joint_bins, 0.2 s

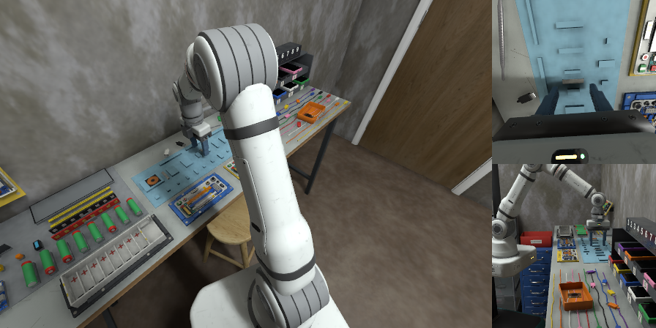R joints -6 26 99 0 55 72, 592 60 32, 0 0 -100, -91 -42 1, 57. Torso joints 349. Camera -3 120 557, 63 -26 -73, -38 -92 0

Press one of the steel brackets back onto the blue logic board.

128 131 131 128 122 130 132 128
